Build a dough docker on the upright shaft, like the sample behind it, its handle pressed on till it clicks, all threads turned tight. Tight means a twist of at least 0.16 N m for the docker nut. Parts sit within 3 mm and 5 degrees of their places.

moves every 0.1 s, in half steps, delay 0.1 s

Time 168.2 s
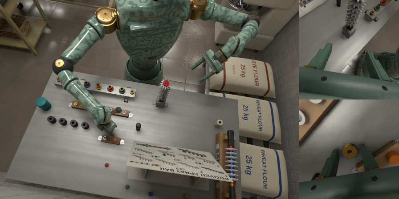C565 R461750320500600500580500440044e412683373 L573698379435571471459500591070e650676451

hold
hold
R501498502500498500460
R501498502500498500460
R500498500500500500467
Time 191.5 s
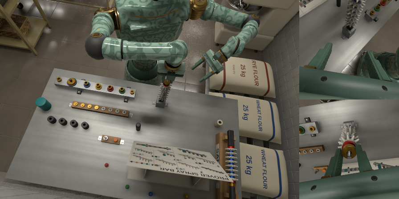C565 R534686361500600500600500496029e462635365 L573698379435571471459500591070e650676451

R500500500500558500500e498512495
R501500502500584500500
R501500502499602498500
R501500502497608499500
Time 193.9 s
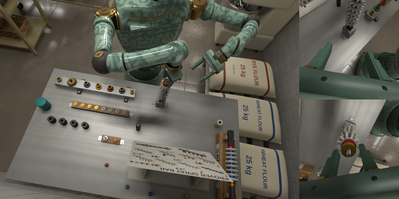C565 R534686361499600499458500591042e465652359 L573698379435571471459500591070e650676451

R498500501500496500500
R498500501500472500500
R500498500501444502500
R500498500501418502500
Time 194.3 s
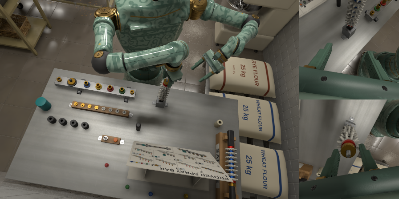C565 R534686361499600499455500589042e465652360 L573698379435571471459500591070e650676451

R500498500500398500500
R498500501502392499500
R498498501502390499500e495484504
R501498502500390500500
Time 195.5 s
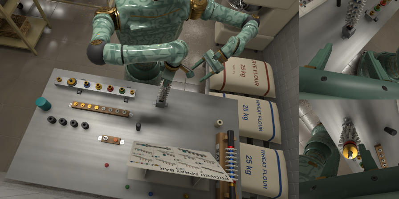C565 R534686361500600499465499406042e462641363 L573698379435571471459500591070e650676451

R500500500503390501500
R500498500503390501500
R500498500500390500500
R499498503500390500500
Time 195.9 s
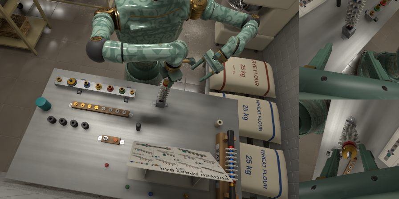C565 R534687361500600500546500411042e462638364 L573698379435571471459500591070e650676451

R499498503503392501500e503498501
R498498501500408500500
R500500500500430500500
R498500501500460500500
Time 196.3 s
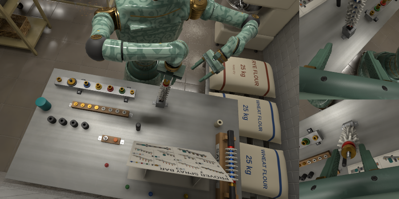C565 R534686361500600500598500479042e462637365 L573698379435571471459500591070e650676451

hold
hold
R501498502500502500460
hold
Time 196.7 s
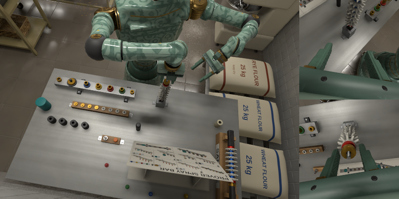C565 R534686361500600500600500496042e462636365 L573698379435571471459500591070e650676451

hold
hold
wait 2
R498498501500526500500
R498498501500558500500
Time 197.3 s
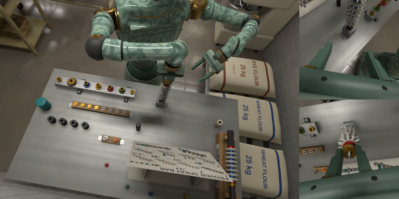C565 R534686361500600500600500496027e462636365 L573698379435571471459500591070e650676451

R500498500500584500500
R500498500500600500500
R501498502498608501500
R499498503497610499500
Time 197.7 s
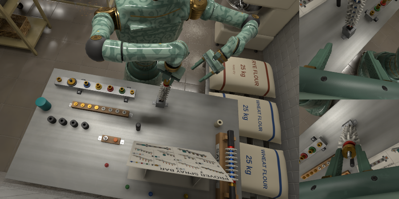C565 R534686361500600500581500442027e462637364 L573698379435571471459500591070e650676451

R499498503497610499500
R498498501500610500500
R500498500500610500500
R499498503497610499500e499516494
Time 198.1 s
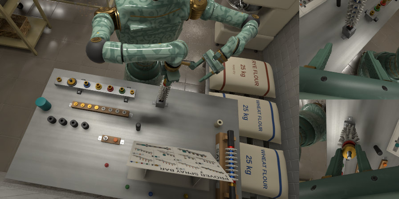C565 R534686361500600500512500401027e462639363 L573698379435571471459500591070e650676451

R499498503497610499500
R500500500500610500500
R500500500500610500500
R499498503498610501500
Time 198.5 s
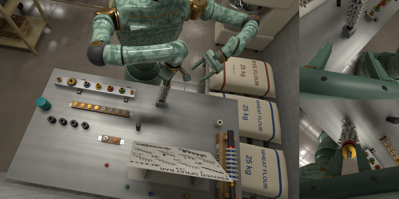C565 R534686361500600500435500424027e463642362 L573698379435571471459500591070e650676451

R499500503498610501500
R499500503498610501500
R499500503498610501500e506524493
R501500502498610501500
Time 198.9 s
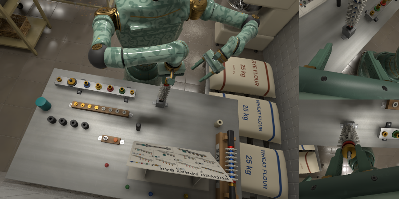C565 R534686361500600499400500497027e463645361 L573698379435571471459500591070e650676451

R501500502498610501500
R499500503500608500500
R498500501500592500500
R498500501500570500514
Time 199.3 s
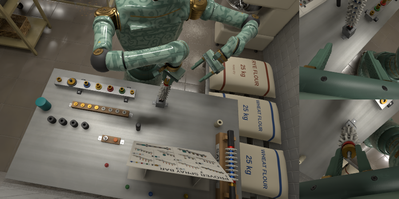C565 R534686361499600499430500571027e464650360 L573698379435571471459500591070e650676451

R499500503500540500500
hold
hold
R500498500500494500500
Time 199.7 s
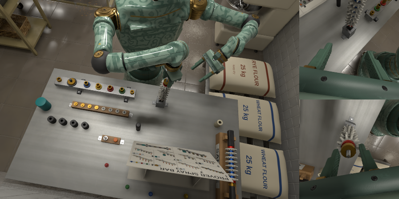C565 R534687361499600500458500591041e465652360 L573698379435571471459500591070e650676451

R500498500500472500500
R500500500501444502500
R498500501500418500500
R498498501500400500500
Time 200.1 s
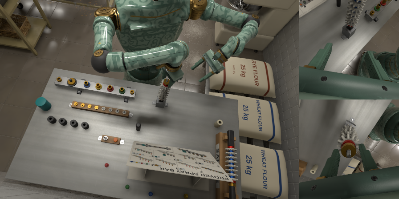C565 R534687361499600500439500579041e465650360 L573698379435571471459500591070e650676451

R498498501500392500500
R501498502502390499500e495484504
R501498502503388501500
R500498500500388500500
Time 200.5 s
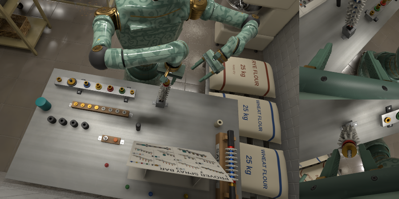C565 R534687361499600499403500523041e463646361 L573698379435571471459500591070e650676451

R500498500500390500500
R498498501500390500500
R499500503502390499500e497490503
R500498500502390499500
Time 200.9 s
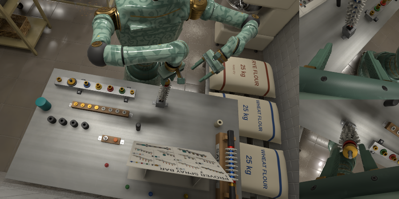C565 R534687361500600499424499435041e463642362 L573698379435571471459500591070e650676451

R500498500501390502500
R498498501500390500500
R499498503502390499500
R498498501502390499500
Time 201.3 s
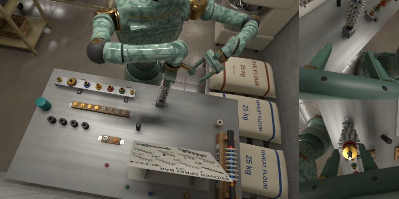C565 R534687361500600499497499400041e462639363 L573698379435571471459500591070e650676451

R500500500500390500500
R501500502500390500500
R499498503501390502500e501496502
R498498501501394502500
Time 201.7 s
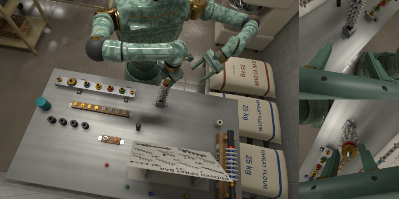C565 R534687361500600500572499430041e462637364 L573698379435571471459500591070e650676451

R500500500500408500500
R500500500500428500500
R498498501500460500500
hold
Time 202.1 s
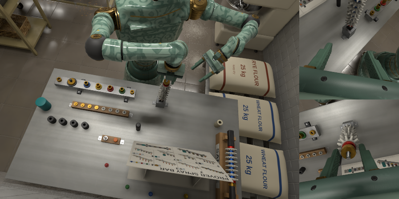C565 R534687361500600499600500491041e462636365 L573698379435571471459500591070e650676451

hold
R501500502500500500460
hold
hold
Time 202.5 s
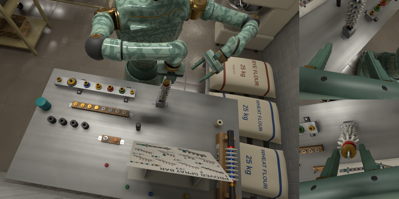C565 R534687361500600499600500497041e462636365 L573698379435571471459500591070e650676451

hold
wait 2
R500498500500528500500
R500498500500560500500
R498498501500584500500
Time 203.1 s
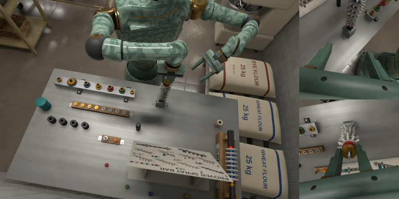C565 R534687361500600499600500495029e462636365 L573698379435571471459500591070e650676451

R499498503500600500500
R499498503499608498500
R501498502500610500500
R500498500500612500500
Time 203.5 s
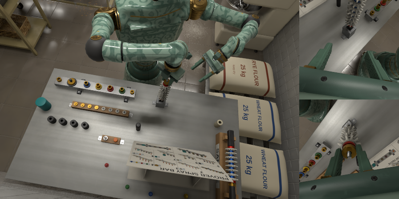C565 R534687361500600500568500427029e462637364 L573698379435571471459500591070e650676451

R498498501498612501500
R499498503497610499500e503518492
R499500503497610499500
R500500500499610498500
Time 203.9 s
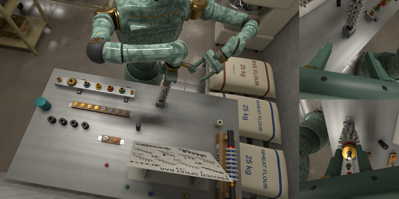C565 R534687361500600499492499400029e462640363 L573698379435571471459500591070e649676451

R500500500500610500500
R501500502498610501500
R499500503498610501500
R499500503498610501500
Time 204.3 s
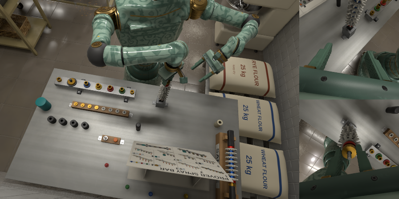C565 R534687361500600499421499439029e463643362 L573698379435571471459500591070e649676451

R499500503498610501500
R499500503498610501500
R499500503498610501500
R499500503500610500500
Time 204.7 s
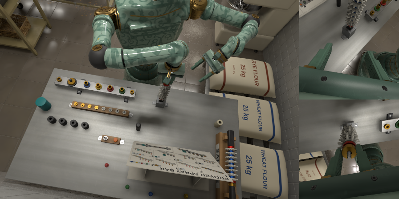C565 R534687361500600499400500507029e463646361 L573698379435571471459500591070e649676451

R498500501500608500500
R500500500500592500500e506520495
R501500502500572500512
R501500502500540500500
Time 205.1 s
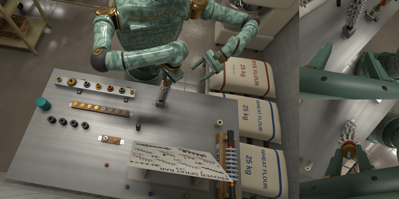C565 R534687361499600500442500581029e464650360 L573698379435571471459500591070e649676451

hold
hold
R498498501500496500500
R498498501500472500500
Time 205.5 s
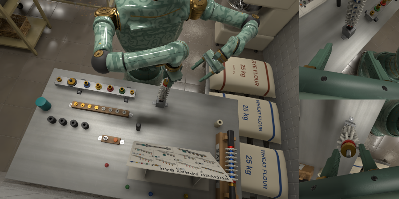C565 R534687361499600500457500590041e465651360 L573698379435571471459500591070e649676451

R500500500500444500500
R500500500500418500500
R498498501500398500500
R499498503501390502500
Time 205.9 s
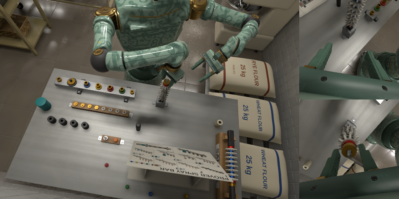C565 R534687361499600499427500568041e464649360 L573698379435571471459500591070e649676451

R501498502501390502500e500486504
R500498500502390499500
R500498500502390499500
R498498501500390500500
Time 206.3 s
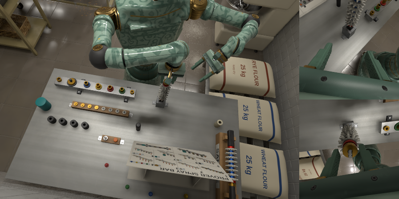C565 R534687361499600499400499492041e463645361 L573698379435571471459500591070e649676451

R499498503500390500500
R498500501500390500500
R500500500502390499500
R500498500503390501500
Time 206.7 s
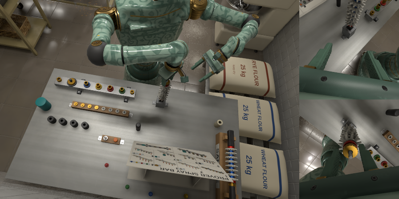C565 R534687361500600499439499421041e462641363 L573698379435571471459500591070e649676451

R500498500501390502500
R501498502500390500500
R499498503502390499500e498498501
R498498501502390499500
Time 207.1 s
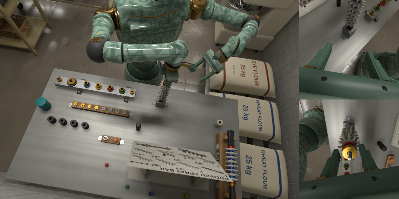C565 R534687361500600499507499400041e462638364 L573698379435571471459500591070e649676451

R498500501500390500500
R500498500500390500500
R499498503501392502500
R499498503501408502500
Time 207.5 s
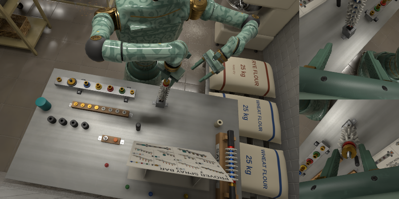C565 R534687361500600499578499438041e462637364 L573698379435571471459500591070e650676451

R500500500502430499500
R500500500502460499500
hold
hold
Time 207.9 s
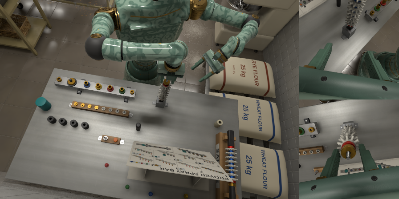C565 R534687361500600500600500497041e462636365 L573698379435571471459500591070e650676451

R499498503500502500460
hold
R500500500
hold
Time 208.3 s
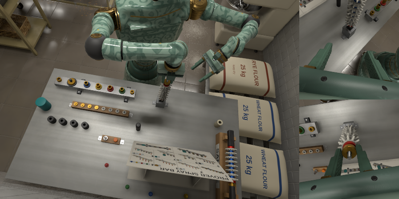C565 R534687361500600500600500497029e462636365 L573698379435571471459500591070e650676451

hold
hold
R500500500498526501500
R500500500498558501500
R498500501498584501500
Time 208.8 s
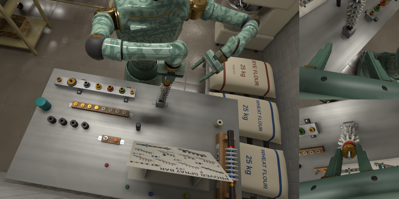C565 R534687361500600500599500489029e462636365 L573698379435571471459500591070e650676451

R498500501500600500500
R498500501499608498500
R499500503497610499500
R501500502498610501500e499516494
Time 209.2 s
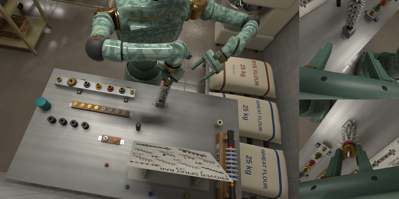C565 R534687361500600500568500427029e462637364 L573698379435571471459500591070e650676451

R500500500500612500500
R500500500499612498500
R499500503497610499500
R499498503500490500500
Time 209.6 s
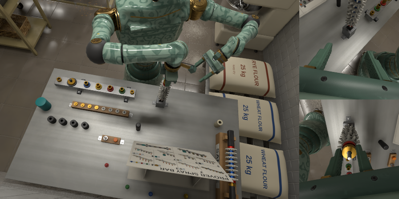C565 R534687361500600500492500400029e462640363 L573698379435571471459500591070e650677451

hold
hold
hold
hold
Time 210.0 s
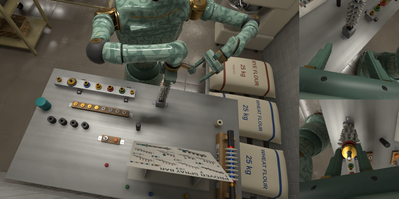C565 R534687361500600500496500400029e462640363 L573698379435571471459500591070e650677451

R501498502500506500500
R501498502500514500500
R500498500500516500500
R498498501500516500500
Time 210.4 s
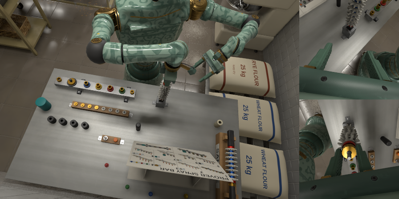C565 R534687361500600500489500401029e462640363 L573698379435571471459500591070e650677451

R499498503500516500500
R499498503500516500500
R501498502500518500500
R499498503500518500500
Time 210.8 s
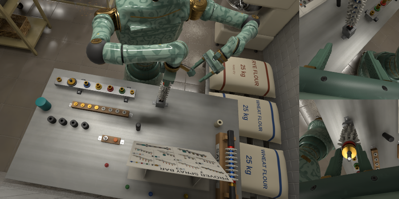C565 R534687361500600500479500402029e462640363 L573698379435571471459500591070e650677451

R499498503500514500500
R499498503500510500500
R499498503500508500500
R499498503500508500500
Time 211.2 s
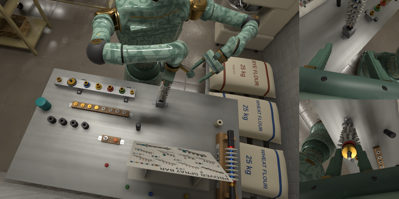C565 R534687361500600500470499405029e462640363 L573698379435571471459500591070e650677451

hold
R499498503500508500500
R499498503500512500500
R499498503500516500500
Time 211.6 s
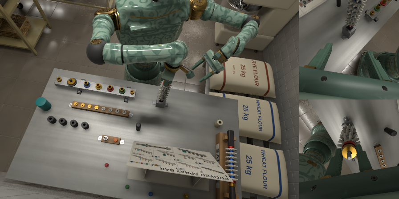C565 R534687361500600499466499406029e462640363 L573698379435571471459500591070e650677451

R501498502500516500500
R501498502500516500500
hold
R499500503500504500500
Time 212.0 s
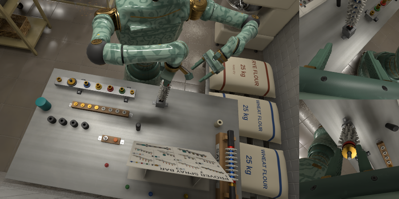C565 R534687361500600500456499410029e462641363 L573698379435571471459500591070e650677451

hold
hold
R499500503500508500500
R499500503500514500500
R499500503500516500500
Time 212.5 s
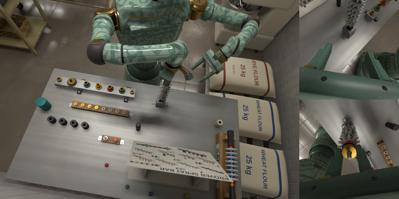C565 R534687361500600499453499412029e462641363 L573698379435571471459500591070e650677451

R501498502500516500500
R501498502500516500500
R500498500499516498500
R498500501499516498500
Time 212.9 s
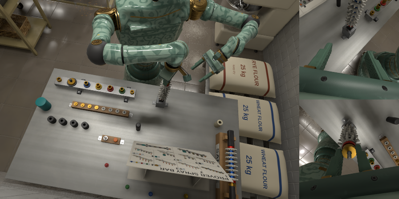C565 R534687361499600500443499418028e463641363 L573698379435571471459500591070e650677451

R500500500499518498500
R501500502500518500500
R501498502500498500500
R499498503
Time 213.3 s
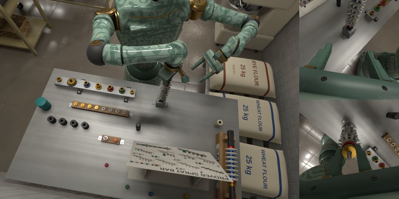C565 R534687361500600499435500424028e462641363 L573698379435571471459500591070e650677451

hold
hold
hold
R500498500500500500517
hold
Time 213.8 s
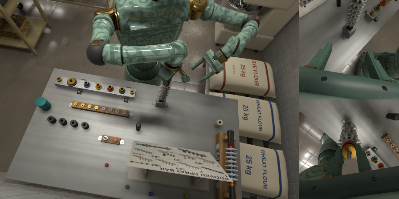C565 R534687361500600499437500422027e462641363 L573698379435571471459500591070e650677451

hold
R499500503
R499498503
R498484501
R500466500
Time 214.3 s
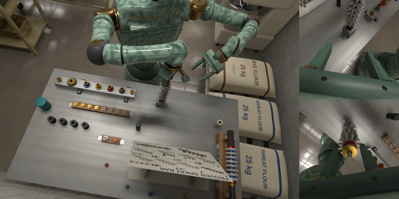C565 R534687361500600499437500422044e462641363 L573698379435571471459500591070e650677451

R495442494498496496497
R489426485495492494500
R478440470492484486500
R469472461488478483500
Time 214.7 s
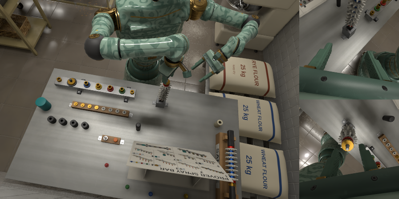C565 R534677360502600498439500421041e461635365 L573698379435571471459500591070e650677451

R466508454487476482500
R468534453488476479500
R469550455490474478500
R468558457490474478500
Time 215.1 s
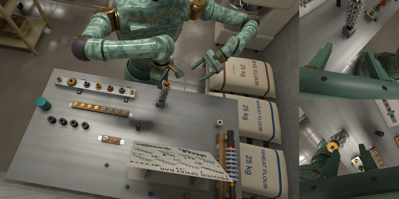C565 R527675350518598491454500411041e447640364 L573698379435571471459500591070e650677451

R468562457490474478500
R468564457492476477500
R468566457494476476500
R467566460496474476500
